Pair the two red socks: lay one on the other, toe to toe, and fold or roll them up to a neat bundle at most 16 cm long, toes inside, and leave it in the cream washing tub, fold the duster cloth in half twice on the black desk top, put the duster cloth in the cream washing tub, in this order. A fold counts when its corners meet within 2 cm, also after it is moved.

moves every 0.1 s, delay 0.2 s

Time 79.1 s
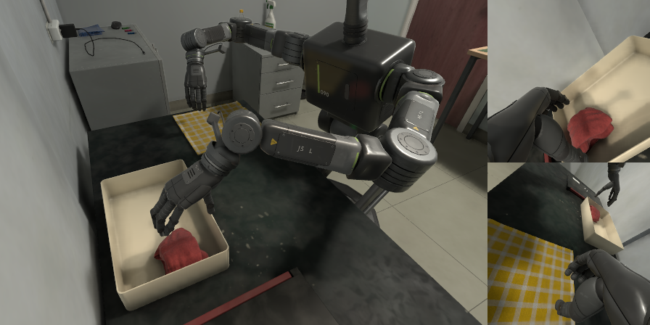C539 R466623491500600500511500401045t515517624i521577626m504577625r488577622l473580609e501580579 L473614350494600497592507539090t515506624i521401625m504400625r487400621l472404606e577582356

hold
B499499499
B494492490
B485480474
B476469459
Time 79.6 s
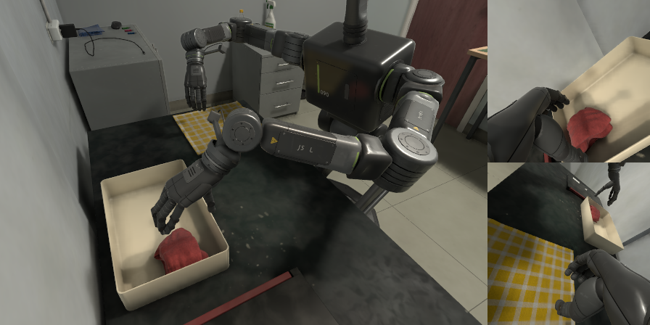C539 R466623491500600501510501401045t515517624i521577626m504577625r488577622l473580609e501580580 L473615351494600498592507539090t515506624i521401625m504400625r487400621l472404606e576582356

B471465453
B473466455
B480475466
B491488484
hold
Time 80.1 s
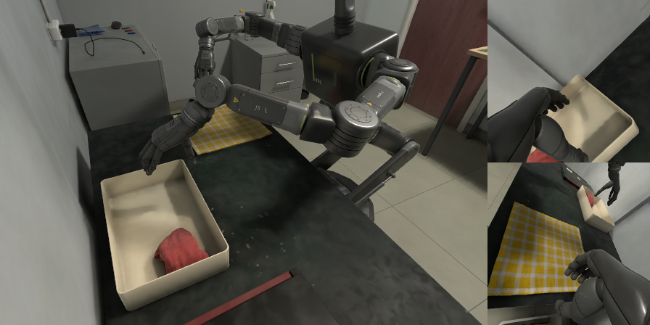C539 R470622535500600500495500400045t515517624i521577626m504577625r488577622l473580609e518580613 L456613395493600498597507524090t515506624i521401625m504400625r487400621l472404606e560582381

hold
L501499500
hold
hold
hold
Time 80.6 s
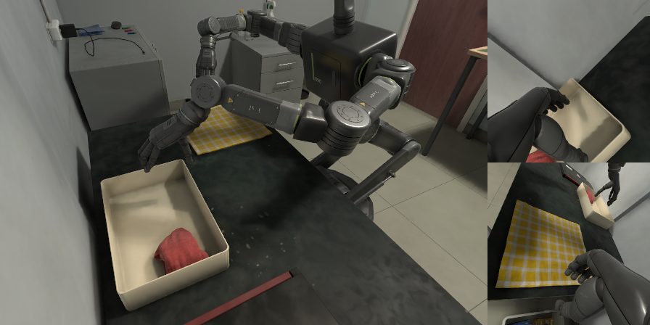C539 R471623537500600501494501400045t515517624i521577626m504577625r488577622l473580609e520580619 L454615396494600499597506523090t515506624i521401625m504400625r487400621l472404606e557582385

hold
hold
hold
hold
R500499496500499500500t500501500i500499500r500498500l500497500 L508499509500503500500t500496500i500505500m500504500r500505500l500505502
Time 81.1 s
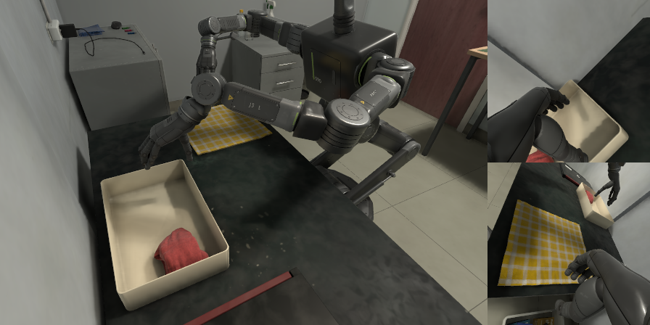C539 R471623538500600500494500400045t515517624i521577626m504577625r488577622l473580609e521580619 L454614398494600499597507523090t515506624i521401625m504400625r487400621l472404606e557582386

R498500490500497500500t500508499i500495499m500498499 L515499519500507500500t500490500i500511500m500510500r500511500l500510503
R497501486500496500500t500502500i500497500m500498500 L521500529500511500500t500489500i500512500m500512500r500512500l500513502
R496501484500496500500t500507499i500496499m500497499 L526500537500514499500t500489500i500512500m500512500r500512500l500511500
R494501480500495500500t500498500i500501500m500499500 L530500542500516499500t500489500i500512500m500512500r500512500
R493501476500494501500 L531500544500516499500t500489500i500511500m500512500r500512500l499501499e509501494
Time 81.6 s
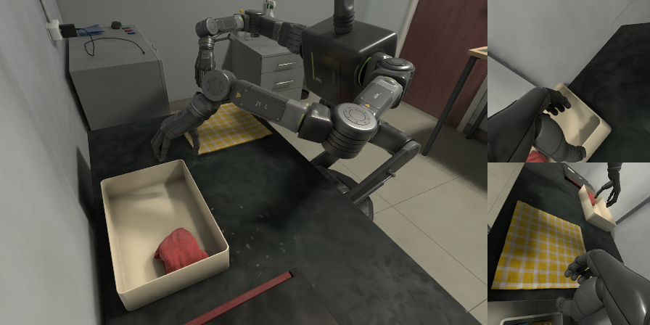C539 R469623533500600500498500400038t515521624i521574625m504575625r488575622l472577609e517579617 L461615407493600499599507511068t515496625i521413625m504411625r487411621l473417610e560584383

R492502474500493501500 L530501545500516499500t500490500i500505500m500505500r500505500l500502500e505500496
R492502473500492500500 L530501546500516499500t500497500i500503500m500505500r500504500l500502500
R492503473500492500500 L529504546500517498500t500497500i500502500
R492502473500493501500 L527503546500517499500t500497500i500503500m500502500
R492502473500493501500 L526504547500516499500t501487498i500508499m500504499
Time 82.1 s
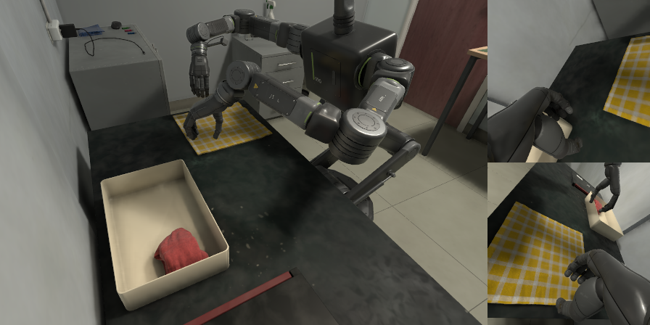C539 R465625520501600501511501401040t515520624i521574625m504574625r488575622l472577609e505577608 L476616432495600500598505481044t515483625i521424625m504424625r487424622l473423609e564585380

R492502473499493500500 L525505547500516499500t500499500i500499500m500501500
R492502473499493500500e480497473 L524507547500516499500i500498500e488502510
R491502473500492500500e480496470 L523507548500517499500m500498500
R491502473500492501500 L522507548500517499500m500499500
R492503473500493501500 L522509548500516499500
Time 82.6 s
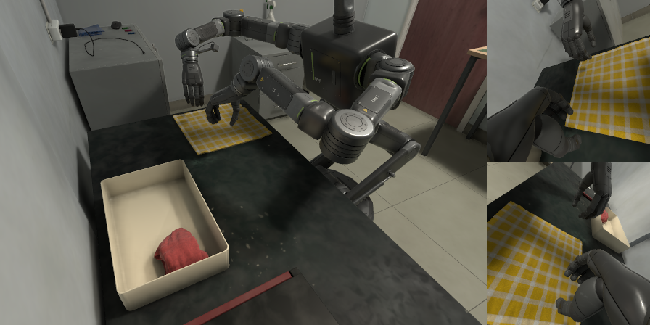C539 R459627504501600500526500403040t515520624i521574625m504574625r488575622l472577609e492576591 L490619460496600500586503449038t515480625i521426625m504426625r487425622l473423609e559587385

R492503473500493500500 L520510549500516499500
R492501473500493500500 L519509549500516499500
R493502474500493501500 L519510549500516499500
R494502476500493501500 L518510548500516499500
R494501480499495500500 L518510547500515499500
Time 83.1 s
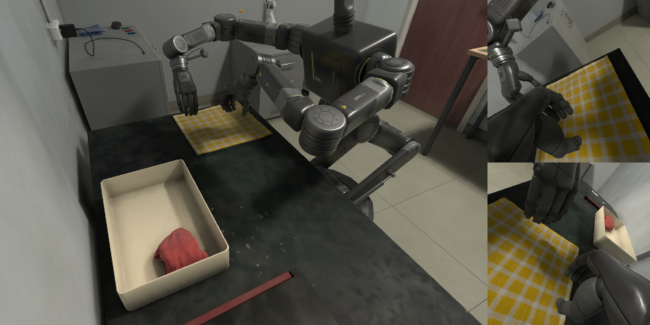C539 R455629491500600500537500407040t515520624i521574625m504574625r488575622l472577609e485577578 L500625484499600500569501428039t515480625i521426625m504426625r487425622l473423609e550590394

R495500484500496500500 L517509544500514500500e482504529
R497501487500496501500 L514507535500512500500
R498500489500497501500 L510504524500508500500
R499499494 L506502512501504500500
L502500504
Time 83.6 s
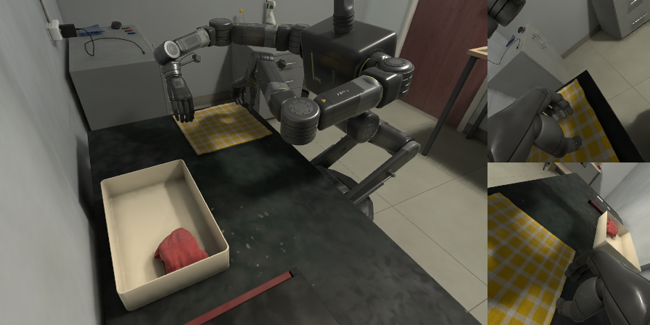C539 R452630482500600500546500411040t515520624i521574625m504574625r488575622l472577609e481578566 L508630506500600499549499413039t515480625i521426625m504426625r487425622l473423609e539593409

L501499500
hold
R501499500
hold
R501505500e499500498 L501504500
R501514500500499500500e499505497 L501514502
R502523501e499511497 L502524503
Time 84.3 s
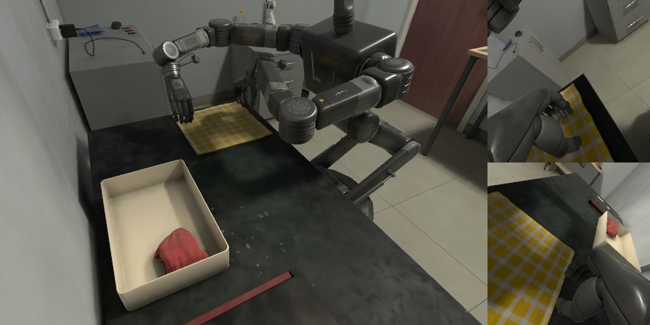C539 R451630481500600500546500411040t515520624i521574625m504574625r488575622l472577609e481578564 L508630508500600500547500412039t515480625i521426625m504426625r487425622l473423609e538594412

R502528501500499500500e500514497 L502528503500499500500
R501526501e500513497 L502525502
R501519500 L501519501
R501511500 L501511500
hold
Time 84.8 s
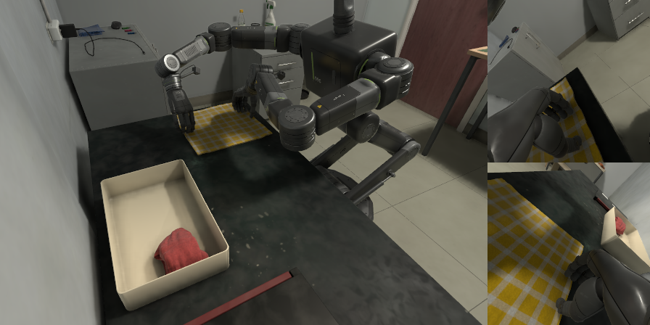C539 R451642481500600500548500412040t515520624i521574625m504574625r488575622l472577609e481583563 L509642510500600500547500412039t515480625i521426625m504426625r487425622l473423609e539601413

Rt500500501
Rm500501501 L501502499
Ri501500501 Li500499501
R500499501 Lm500499501
R499494503
R498495504 Lt501500499i500498500
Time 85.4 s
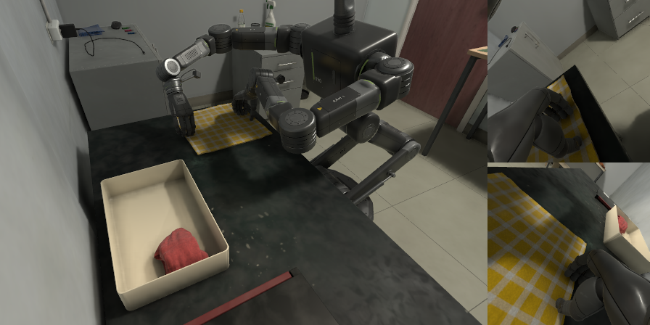C539 R451645481500600500548500412039t515520625i521574626m504574625r488575622l472577609e481584563 L509645510500600500547500412039t515481625i521427625m504426625r487425622l473423609e540602413

R499502503
R500506501
Li500497500m500498500
Rm500499500
Rt500500499i499500499
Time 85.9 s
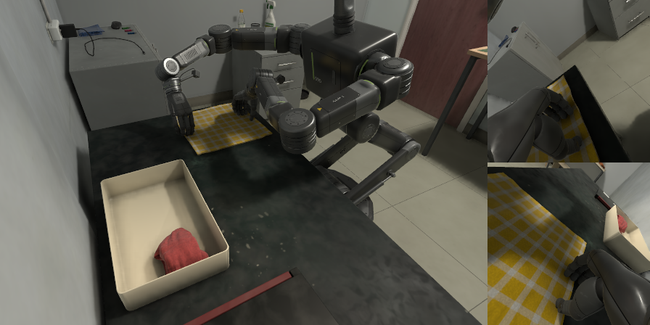C539 R450645482500600500548500412040t515519625i522574626m504575625r488575622l472577609e481585563 L509645510500600501547501412040t515481624i521426625m504426625r487425622l473423609e540602413

Lt500500501
Rt500505500i499494500m500495500r500495500l500494500 Lt500496501i500504501m500504501r500505500l500505500
Rt500504500i500496500 Li500504500
Rt500504500i500495500m500495500r500495500l500494500 Lt500495500i500505500m500505500r500505500l500505500
Rt500505500i500494500m500495500r500495500l500495500 Lt500495500i500506500m500506500r500505500l500505500
Rm500495500r500495500l500495500 Lt500495500i500505500m500506500r500505500l500505500
Ri500495500m500495500r500495500l500495500 Lt500495500i500506500m500505500r500505500l500505500
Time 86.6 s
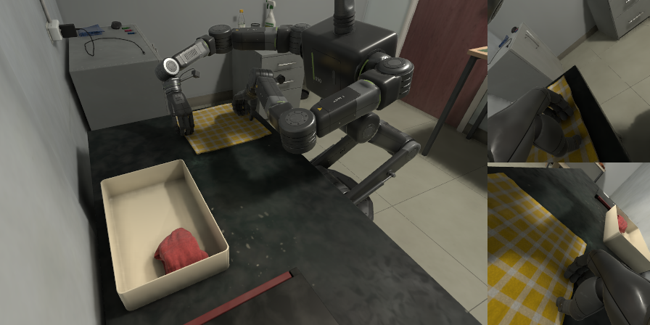C539 R450645482500600500548500412034t515522624i521571625m504570625r488570622l472571609e481585563 L509645510500600501547501412034t515478625i521429625m504429626r487430622l473428609e540602413

Rt500505500i500494500m500495500r500495500l500495500 Lt501494500i500506500m500506500r500505500l500505500
Rt500505500i500494500m500495500r500495500l500495500 Lt501494500i500506500m500505500r500505500l500505500
Rt500506500i500494500m500495500r500495500l500495500 Lt501494500i500506500m500505500r500505500l500505500
Rt500506500i500493500m500495500r500495500l500495500 Lt500494500i500507500m500506500r500505500l500505500
Rt500506499i500493499m500495500r500495500l500495500 Lt500493500i500507500m500505500r500505500l500505500
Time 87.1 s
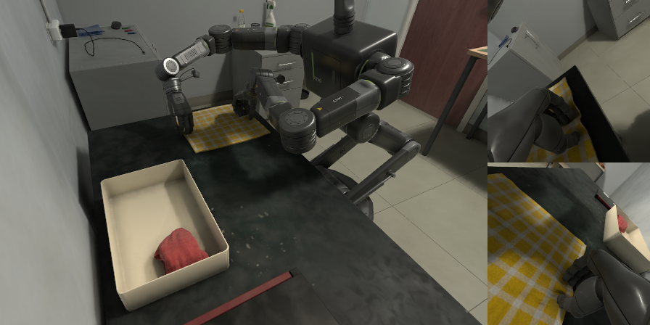C539 R450645482500600500548500412021t515526625i521563626m504563625r488562622l472563609e481585563 L509645510500600501547501412020t515472625i521437626m504438626r487438622l472436609e540602413

Rt500507499i500492499m500495500r500495500l500495500 Lt500493499i500507499m500506499r500505500l500505500
Ri500493499m500495500r500495500l501495500 Lt501493499i500508499m500506499r500505500l500505500
Rt500505500m500495500r500495500l501495500 Lt501493499i500507499m500505500r500505500l500505500
Rt500505500i500494499m500495500r500495500l500495500 Lt501498499i500507499m500505500r500505500l500505500
Rt500506500i500494499m500495500r500494500l500496500 Lt501498499i500501499m500505500r500506500l500505500
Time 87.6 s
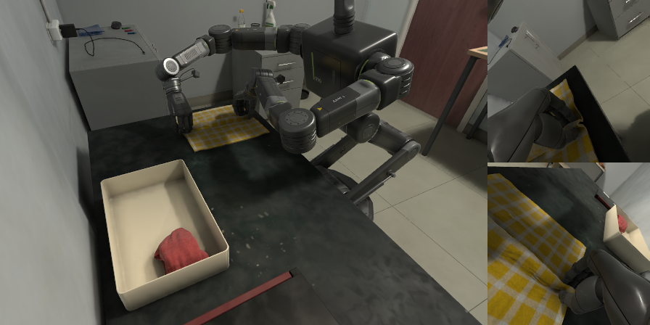C539 R450645482500600500548500412006t515533624i521554626m504555625r488555622l472555609e481585563 L509645510500600501547501412005t514466625i521446626m504445625r487446622l472444609e540602413

Rt499501500m500495500l500497500 Lm500506499
Rt499505499i500497499m500499499 Lt502488497i500506498m500502499
Rt501523492i498488495m500494497 Lt504470489i499515494m501506496l501501500
Rt504539482i497480491m501490494 Lt507456477i497523488m501510493
Rt506549471i497474486m501487492 Lt508452473i496525487m501512493
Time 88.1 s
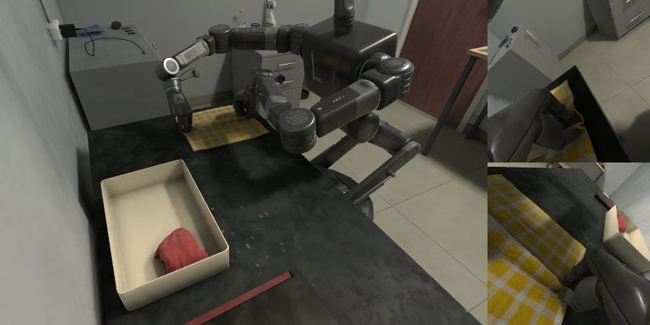C539 R450644482500600500548500412003t516533626i522551626m504551626r487547622l472549609e481585563 L509645510500600500547501412003t514468625i521450625m503450626r487452622l472450609e540602413

Rt506548472m501487493 Li496525486
R501498500 L501497500m503512494
R501489500500501500500 L502488500500501500500t507454473i496526486m501513493
R500476501 L501476501500502500500
R500463502500502500500e501483504 L501465503500502500500
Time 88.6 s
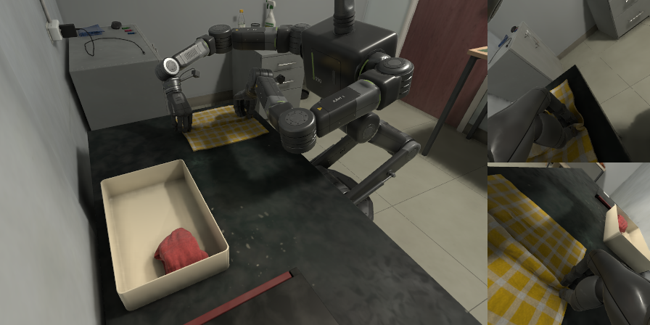C539 R450644483500600500547500412000t516536625i521551626m502549625r488547622l472549609e481584564 L508644510500600500547500412000t514464625i522450626m504449625r487452622l473451609e539601413

R500457505e501479503 L500458506
R498454507e501480502 L499454508
R496454508e502481502 L497454509
R496457508 L497457508e493463509
R497463507 L498463507e496457506
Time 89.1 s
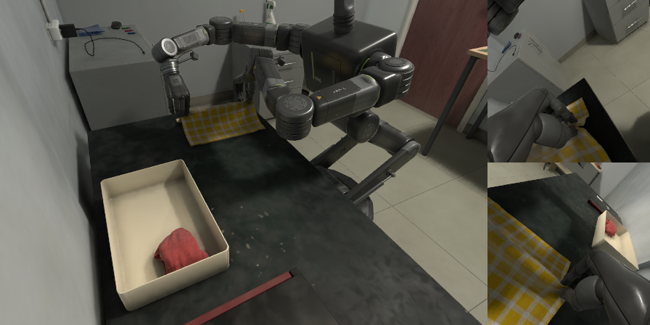C539 R449626485500600500546500411000t516536625i521551626m502549625r488547622l472549609e481576566 L508626512500600500545500411000t514464625i522449626m502450625r487452622l473451609e536591416

R499471505 L499472505e499462504
R500483503t506546472 L500483503e500476503
R500492500 L500492501
hold
hold
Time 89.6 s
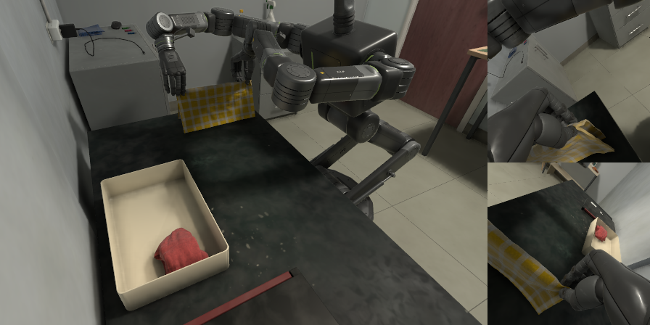C539 R447609488500600500546500411000t516536625i521551626m502549625r488547622l472549609e482569567 L506609516500600500545500411000t514464625i522449626m502450625r487452622l473451609e534573419

hold
hold
hold
hold
hold
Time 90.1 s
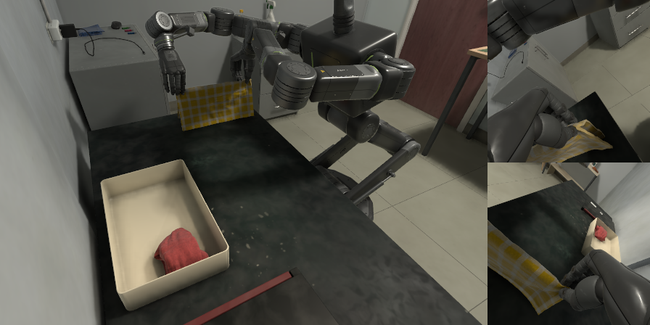C539 R447609488500600500546500411000t516536625i521551626m502549625r488547622l472549609e482569566 L506609516500600500545500411000t514464625i522449626m502450625r487452622l473451609e534572419

hold
R501499500
hold
hold
hold
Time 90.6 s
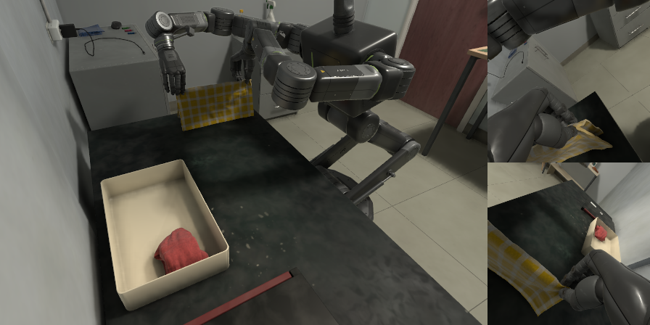C539 R447609488500600500546500411000t516536625i521551626m502549625r488547622l472549609e482569566 L506609516500600500545500411000t514464625i522449626m502450625r487452622l473451609e534572419

hold
hold
hold
hold
hold
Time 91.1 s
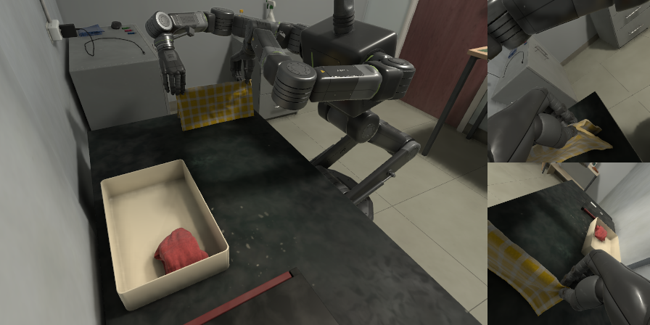C539 R447609488500600500546500411000t516536625i521551626m502549625r488547622l472549609e482569566 L506609516500600500545500411000t514464625i522449626m502450625r487452622l473451609e534573419

hold
hold
hold
hold
hold
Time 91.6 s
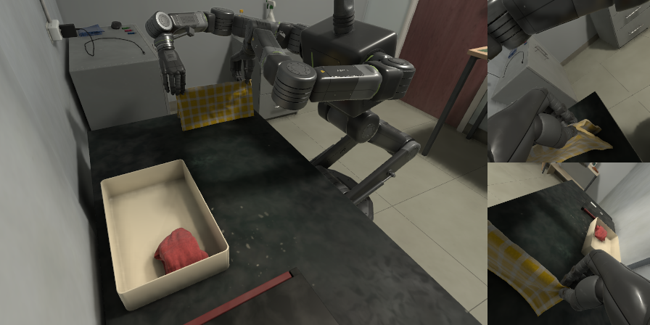C539 R447609488500600500546500411000t516536625i521551626m502549625r488547622l472549609e482569566 L506609516500600500545500411000t514464625i522449626m502450625r487452622l473451609e534573419

hold
hold
hold
hold
hold
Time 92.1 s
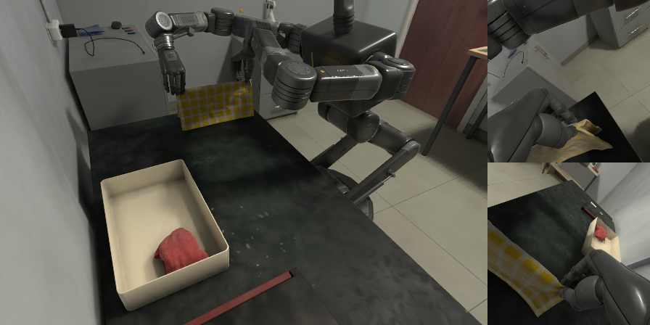C539 R447609488500600500546500411000t516536625i521551626m502549625r488547622l472549609e482569566 L506609516500600500545500411000t514464625i522449626m502450625r487452622l473451609e534573419

hold
R505506493 L505506493
R509513485 L509513485
R514517473 L514516473
R518516464 L519516464
R522516459e496505477 L522517459
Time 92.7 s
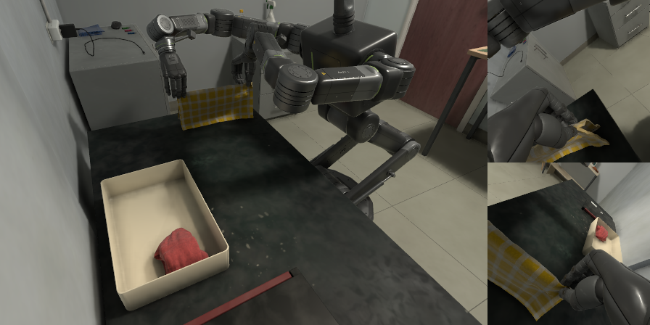C539 R449612485500600500545500411000t516536625i521551626m502549625r488547622l472549609e482570565 L507612513500600500546500411000t514464625i522449626m502450625r487452622l473451609e535575415

R523517458e496504474 L523517458
R522520459e497507474 L522520460
R520525462e497511472 L520525462
R519528464e498513472 L519528464
R518528466e500514473 L518529466e533515471
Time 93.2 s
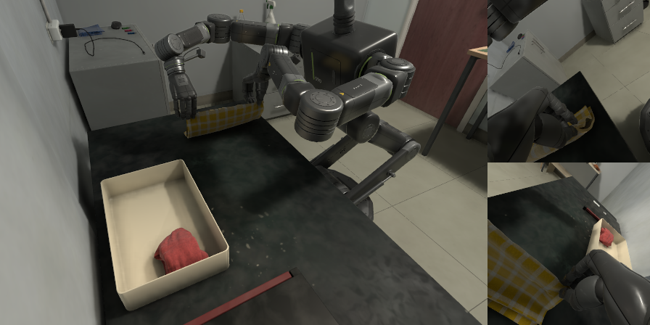C539 R459622464500600500546500411000t516536625i521551626m502549625r488547622l472549609e480573553 L518622492500600500546500411000t514464625i522449626m502450625r487452622l473451609e548582395

R518526467e501514472 L518526467
R517521468e502512471 L517522467
R518516468e504509471 L517517468
R517511469e505507471 L516511469
R515507473e505505475 L515507473
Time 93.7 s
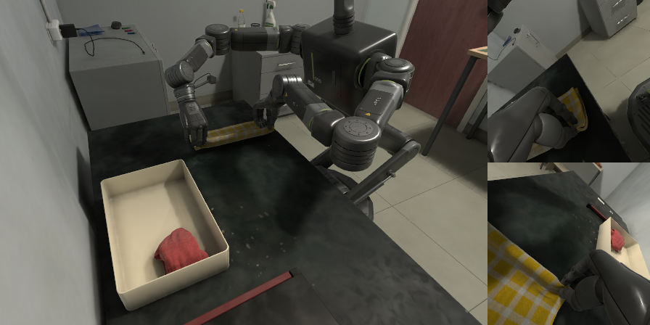C539 R469637446500600500546500411000t516536625i521551626m502549625r488547622l472549609e480579538 L527637473500600500546500411000t514464625i522449626m502450625r487452622l473451609e567591379

R511505480e504505480 L512505480
R505501489e503503489 L506502489
Re502501497
hold
hold
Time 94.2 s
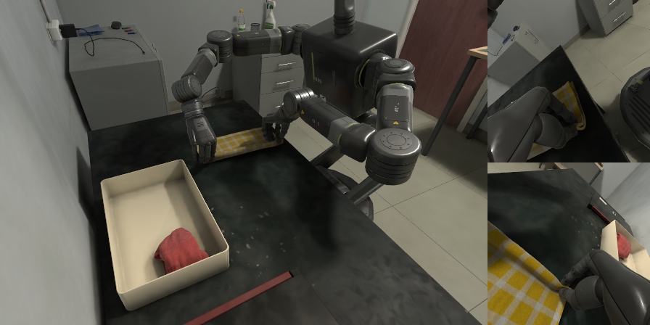C539 R475641433500600501546500411000t516536625i521551626m502549625r488547622l472549609e482582527 L534641461500600500545501411000t514463624i522449626m502450625r487453622l473451609e583591371

R501499501
hold
L500499501
R500498502 L500499502
hold
L500499501
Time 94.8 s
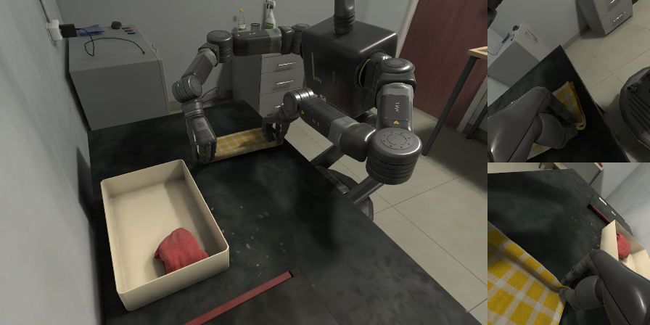C539 R475641433500600500546500411000t516536625i521551626m502549625r488547622l472549609e482581527 L534641461500600500545500411000t514463624i522449626m502450625r487453622l473451609e582591372

R501499501
hold
Rt505542477i497477488m503491495r500503500l499503501 L501498501t506459477i497523488m503509495r500498500l499498500
R500498501t502520491i499498499m502504499r500508500l498511502 Lt503481491i499501498m502496498r500492500l497488502
R500497501t499491499i500518501m501517500r498527502l498522501 L500497501t501509499i500482500m500480501r500476501l498476501
R501496501t498480500i499519499m500521500r499527500l500523500 L500497501t501521501i500476501m500477501r500474500l501475500
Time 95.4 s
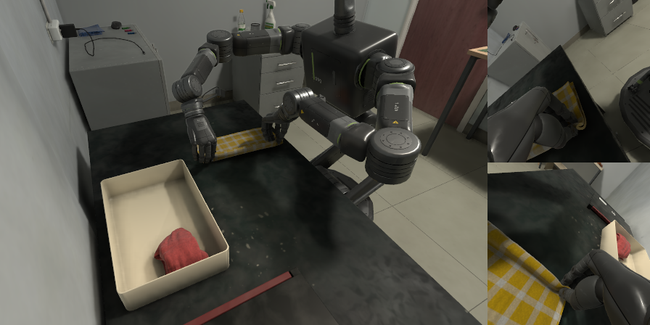C539 R475641433500600500546500411000t516537625i522552626m504550625r488549622l472551610e482581527 L534641461500600500545500411000t514463624i521449626m502450625r487452622l472450609e582591372

R501494501499502500500t498474501i499523498m500518500r501520499l501515499 L500495501500498500500t501526501i499478499m502479500
R501489501499506499500t499484500i500513498m500514500l501509499 L501492501501494500500t500516501r501491499l502492499
R500484504499511498500t500495500i500506500m500507500l502506499 L500488500501490500500t500504500i500496499m501496500l501496499
R500482508499515498500t500501500 L499486499502486499500i501500500
R500485514499517498500i500499500 L496486497502483499500i500501500r500499500
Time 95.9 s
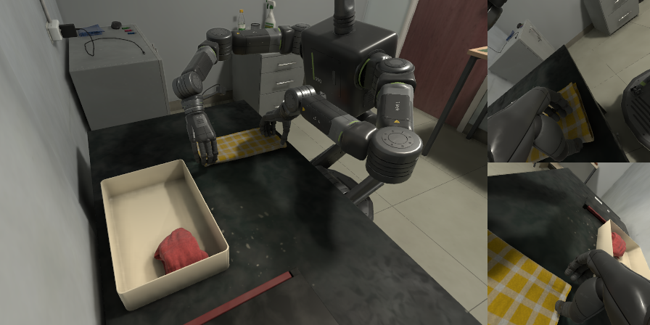C539 R475638433501600499540499408046t515515624i521578625m504576625r488577622l471576610e481580529 L534638461500600501551501414047t515485624i521422625m504423625r488424622l472422610e582591371

R500490519499517498500i500499500e498480526 L495488495502483500500i500501500
R499493523499517498500e499481528 L493490493502483500500
R499495526499517497500e500483530 L490492491503483500500
R500497527499517497500 L489495489503483499500
R501497527499517498500 L488496488502483499500
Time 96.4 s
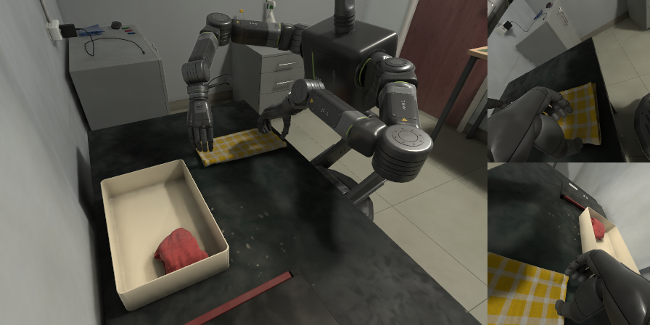C539 R475632442504600497510496401045t515517624i521577625m504577625r488578622l473579609e480570542 L531632458500600506574504433046t515484625i521423625m504423626r488423622l473420609e585589370

R503496526499517498500 L487496489502483500500
R505497524499518497500 L487497490502483500500
R507497522499518497500 L486498491502483499500
R510498521500517497500 L485498492502483499500
R513498520500517497500e505492518 L484498494502483500500
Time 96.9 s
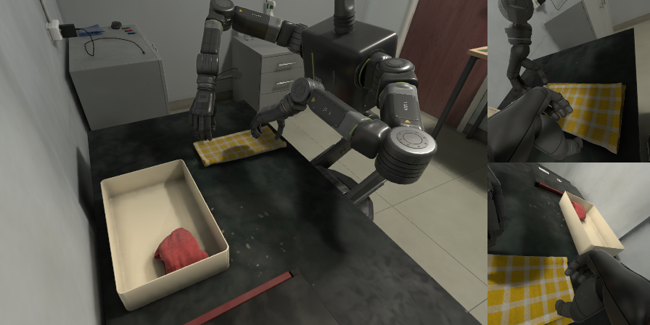C539 R476631456507599492477494403045t515517624i521577625m504577625r488578622l473580609e482560556 L524631452499599510592505461046t515484625i521423625m504423626r488423622l473420609e587590370

R516498519499518497500e503503518 L484498495502482500500e488501504
R518499517499518497500 L484498497502483500500
R520499515499518497500 L483498498502483500500
R521499513499517498500 L484499498503483500500
R522499511499516498500 L484499498503484500500
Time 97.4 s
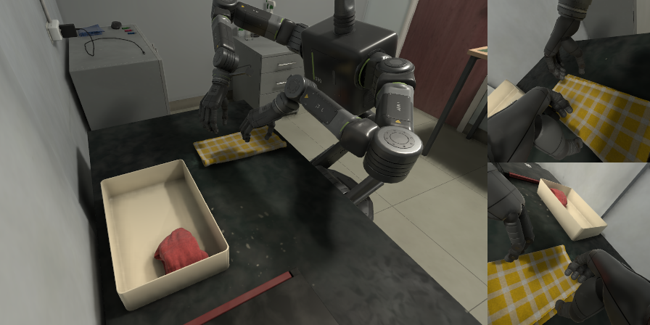C539 R484630466509599488447495415045t515517624i521577625m504577625r488578622l473580609e485557566 L514630449496599514600505492046t515484625i521423625m504423626r488423622l473420609e582591372

R520499510499514498500 L486499498502486500500
R515499507500511498500e499500496 L490499499501490500500
R510499505500507499500e500497495 L494499500500494500500
Re500498498 L498499500500497500500
hold
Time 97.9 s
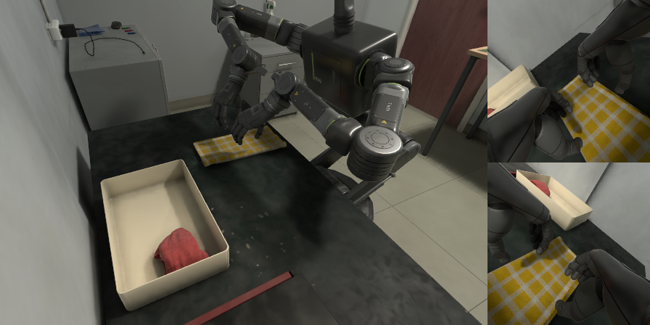C539 R493630471509598484427495432045t515517624i521577625m504577625r488578622l473580609e484559567 L507630448493598516598505517046t515484625i521423625m504423626r488423622l473420609e574593376

hold
hold
R503509500500502500500 L502509500500503500500
R505519501500504500500 L503520499500504500500
R506526501500505499500 L503527499500504500500e509512498
R504526500500504500500 L502526500500504500500
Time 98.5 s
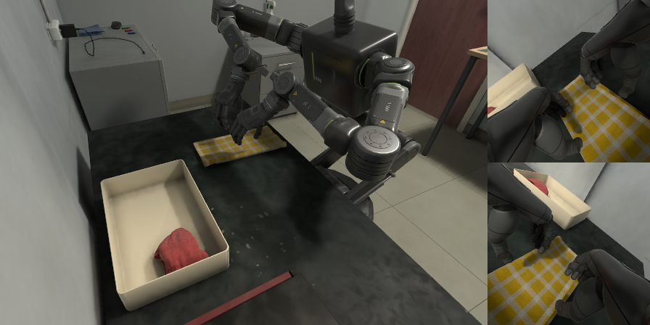C539 R494632471508598484426495433045t515517624i521577625m504577625r488578622l473580609e484560567 L507632448493598516598505517046t515484625i521423625m504423626r488423622l473420609e574594376

R503522501500502500500 L502522500
R502515501500501500500 L502515500500501500500
R501507501 L501507500
hold
Rr499499500 Lt499500500
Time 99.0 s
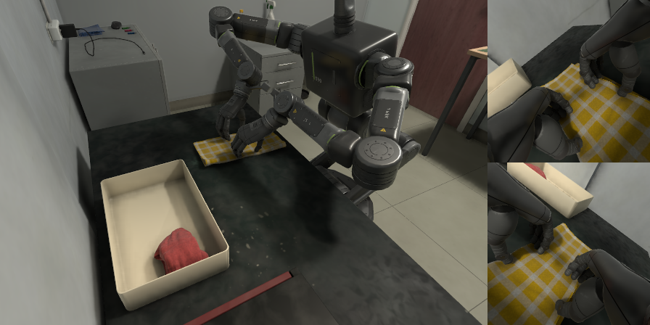C539 R495644471508598484422496437045t515517624i521577625m504577625r488578622l473580609e481570563 L507644448494598517599504512045t515483625i521423625m504423625r488423622l473420609e578600375

Rm500499501 Lm500501500
Rt500502501i500497500m500498501r500497500l500498500 Lt499497500i500503500m500503500r500502500l500503500
Rt500504500i500495500m500495500r500495500l500496500 Lt499495500i500505500m500505500r500505500l500505500
Rt500505500i500495500m500495500r500495500 Li500505500m500505500
Rt500506500i500494500m500495500r500495500l500496500 Lt499495500i500505500m500505500r500505500l500505500
Ri500494500m500495500r500495500l500496500 L501503500t499495500i500505500m500505500r500505500l500505500
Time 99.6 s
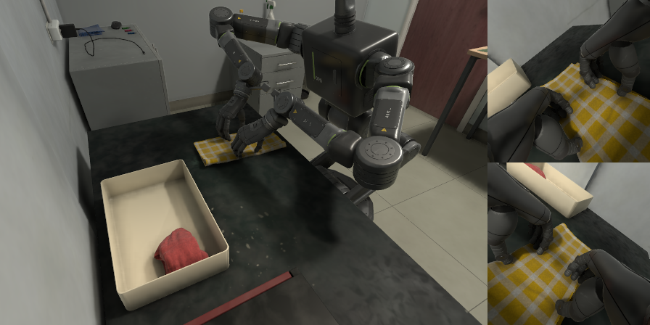C539 R495644471508598484422496437043t515517625i521574626m504576625r488576622l473578609e481570563 L507644448494598517599504511043t516483625i521426625m504425625r488425622l473423609e578600375

Rt500505500i500494500m500495500r500495500l500496500 Lt499495500i500505500m500505500r500505500l500505500
Rt500506500i500494500m500495500r500495500l500496500 Lt499494500i500505500m500505500r500505500l500505500
Rt500506500i500494500m500495500r500495500l500496500 Lt499494500i500505500m500505500r500505500l500505500
Rt500506500i500494500m500495500r500495500l500495500 Lt500493500i500506500m500505500r500505500l500505500
Rt500507499i500493499m500495500r500495500l500495500 Lt500493499i500506500m499505500r500506500l500505500
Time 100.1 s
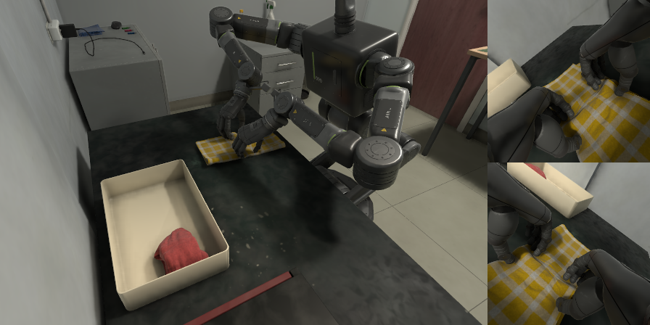C539 R495644471508598484422496437029t515522625i521565626m504568625r488568622l473571609e481570563 L507644448494598517599504511032t515479625i521433626m505431625r488433622l473431609e578600375

Rt499507499i500493499m500495500r500495500l500495500 Lt499492499i500506500m499505500r500506500l500505500
Rt499507499i500494499m500495500r500494500l500495500 Li500506500m499505500r500506500l500505500
Ri500495500m499495500r500494500l500495500 Lt499495500i500507500m500505500r500506499l500505500
Rt500504500i500495500m499495500r499494500l500495500 Lt500495500i500507499m500505500r500506499l500505500
Rt500504500i500495500m500495500r499494499l500495500 Lt500495500i500508499m500505500r500506499l500505500
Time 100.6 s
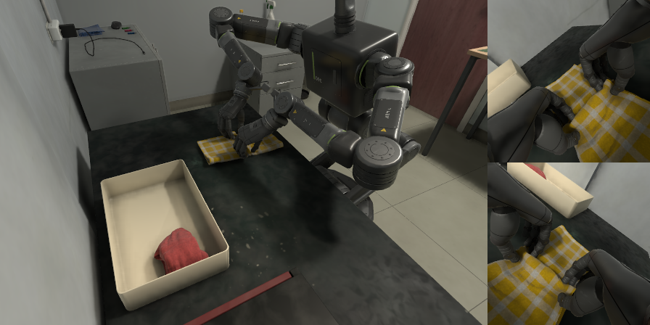C539 R495644471508598483422495437016t515529624i521557625m505562625r488562622l472564609e481570563 L507644448493598517599505511018t515472624i521440626m504437625r488440622l472439609e578600375

Rt500505500i500494499m500495500r500494499l500494500 Lt500494500i500508499m500506500r500505500l500505500
Rt500506500i500493499m500495500r500494500l500494500 Lt500493500m500501500r500505500l500505500
Ri500493499m500499500r500495500l500494500 Lt500492499i499507498r500505500l500505500
Rt501520494i499489496m500495498r500494500l500495500 Lt500487496i499509497m500505498r500506500l500504500
Rt504537484i497479491m500489495l500496500 Lt502470488i497518493m500511497
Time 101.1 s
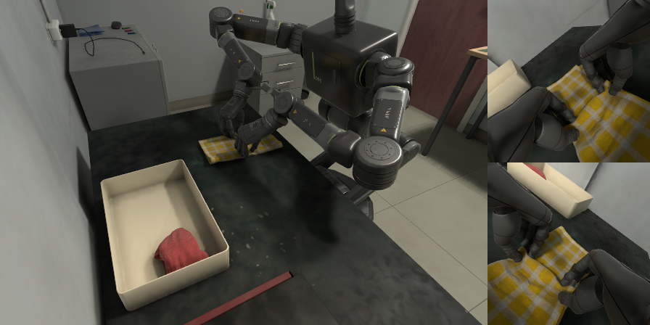C539 R495644471508598483422495437009t515531625i522553626m504557626r487553622l472555610e481570563 L507644448493598517599505511009t516468625i522447626m504441626r488447622l472447609e578600375

Rt506548472i496473486m501485493 Lt505457477i496526487m500515494
Rr500498500 Lt506455474i494527486m500514494
Rt506547473
Rm499488494 Lt506457474i494528485m501513494
R501501501i496472485 L502502499t507457474
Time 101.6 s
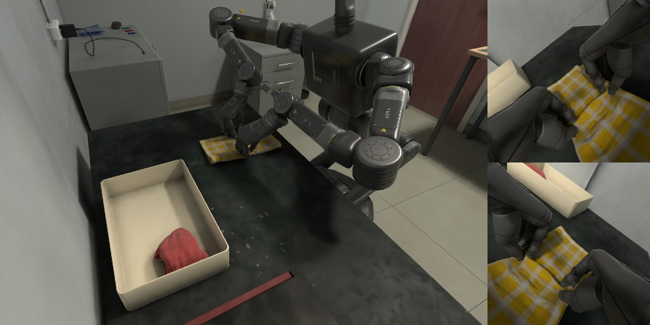C539 R495644471508598483422495437003t516534625i522551626m506554624r487547622l472549610e481570563 L507644448493598517599505511001t515463624i523449626m504445625r488452622l472451609e578600375

R501491502e502490499 L502492499
R503479503501500499500m499487494 L504480500500500498500
R511465505502500496500 L512466503501500496500t507457474
R520457509503500494500 L521457508502500494500e495472497
R526454512504500491500 L528454511503500491500e494468498
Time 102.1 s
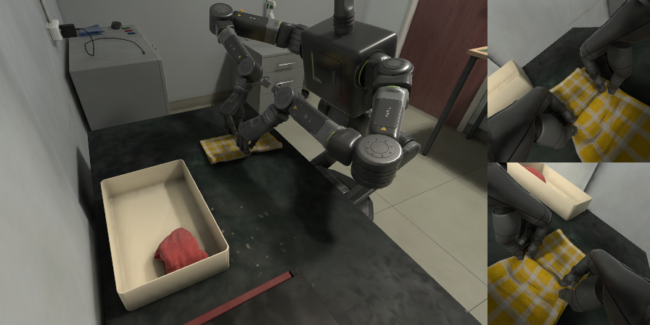C539 R496638471509598484422497437003t516535625i522551626m505553625r487547622l472549610e482566563 L508639448495598518599503511000t515462624i522448626m503446625r488453622l472451609e577598375

R530455514505500489500 L530455512504500489500
R530457514505499489500t506547473e515470512 L531457512504500488500
R529460513505499490500 L530459511504500489500
R524467510504500492500 L525467509503500491500
R518475508503500494500 L518476506502500493500
